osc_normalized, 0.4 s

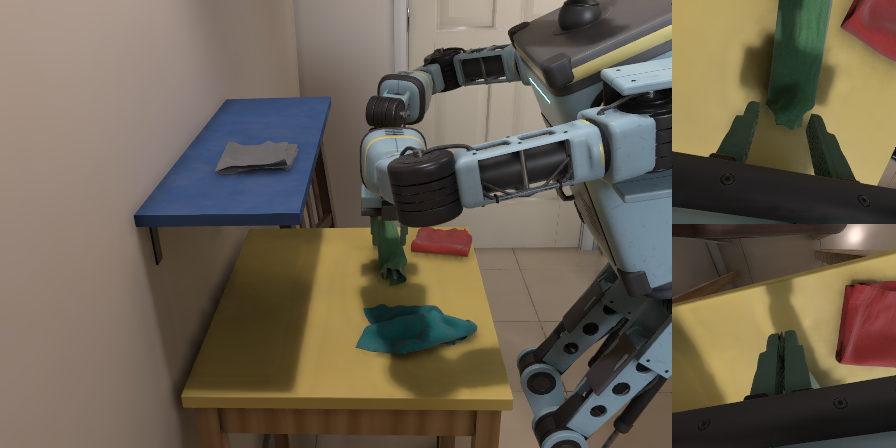R 442 -219 93, 3 1 -100, -100 0 -3, 4. L 432 -21 92, 2 -18 -98, -100 -1 -1, 46. Base. Camera 435 1187 715, 8 -90 -44, -100 -6 -5

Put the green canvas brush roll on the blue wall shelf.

[0.000, 0.000, 0.000, 0.000, 0.000, 0.000, 0.93, -0.015, -0.152, -0.133, -0.221, 0.001, -0.002, -0.49, 0.000, 0.000, 0.000]
